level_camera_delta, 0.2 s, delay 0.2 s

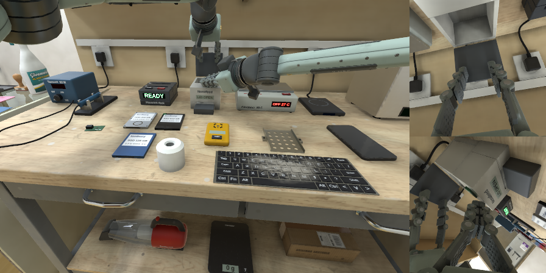R 4 152 598, -53 32 78, -62 48 -62, 0. L 14 93 711, 9 64 76, -99 0 11, 42. Camera 246, 0 51 86, 100 0 0

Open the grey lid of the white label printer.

R500512501498500499500 L501501508501500500500
